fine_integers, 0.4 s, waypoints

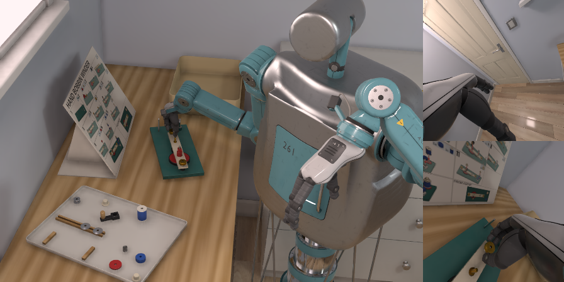R 44 -642 53, -1 0 -100, -30 -95 0, 28, tips 13 25 124, 24 67 125, 6 68 125. L 426 267 503, 0 0 -100, -100 0 0, 96, tips 15 12 123, 21 -106 124, 4 -106 125. Base. Camera 1133 766 1188, -56 -62 -55, -76 65 5
4358,-64161,5333,31027,-4764,-135,2766,1347,2494,12420,2393,6709,12529,638,6812,12538,42599,26655,50348,22201,-22200,-1,9600,1516,1199,12309,2119,-10567,12424,408,-10620,12530,0,0,0

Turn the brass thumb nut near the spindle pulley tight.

4299,-64088,5302,29932,9504,5,2932,1462,2441,12418,2394,6927,12529,638,6902,12533,42570,26651,50366,22205,-22205,4,9600,1516,1199,12309,2119,-10567,12424,408,-10620,12530,3,-2,1
